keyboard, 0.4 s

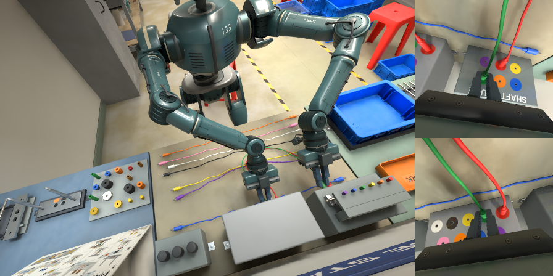R 108 684 177, 17 73 -67, 97 -1 24, 12. L 291 640 221, 18 72 -67, 97 -1 25, 12. Base. Camera 1538, -12 82 55, 99 14 0

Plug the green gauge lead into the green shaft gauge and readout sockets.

R> d2 s9 x12 L> d2 s10 k1 x12
